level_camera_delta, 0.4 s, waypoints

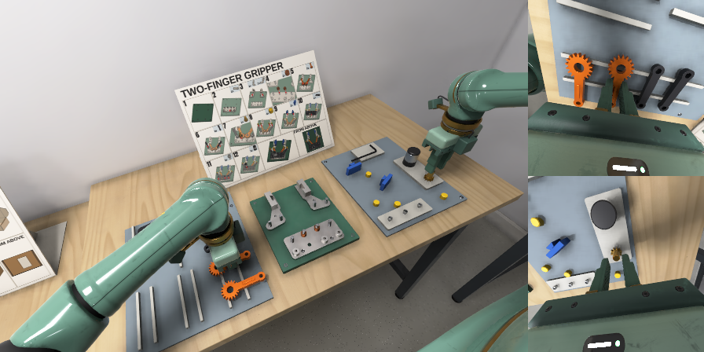R 396 496 472, 0 100 0, 93 0 38, 23. L -130 532 258, 1 100 0, -38 0 92, 13. Base. Camera 556, -7 72 69, 99 10 0

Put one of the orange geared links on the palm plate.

R500500500499501500500 L500488501501501501487 B500501500
